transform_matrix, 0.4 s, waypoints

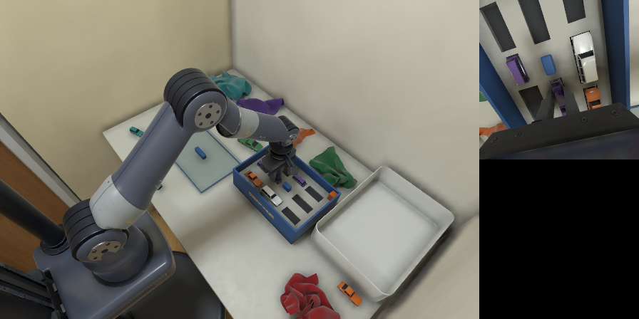R 587 -52 880, 0 0 -100, -100 0 0, 20. Base. Camera 150 -399 1690, 38 47 -80, 78 -63 -1
matrix: -0.002 -1.000 -0.002 0.587 -1.000 0.002 -0.001 -0.052 0.001 0.002 -1.000 0.880; gripper: 0.020
base: 0.000 0.000 0.000

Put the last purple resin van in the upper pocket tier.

matrix: -0.001 -1.000 0.005 0.586 -1.000 0.001 0.002 -0.051 -0.002 -0.005 -1.000 0.874; gripper: 0.035
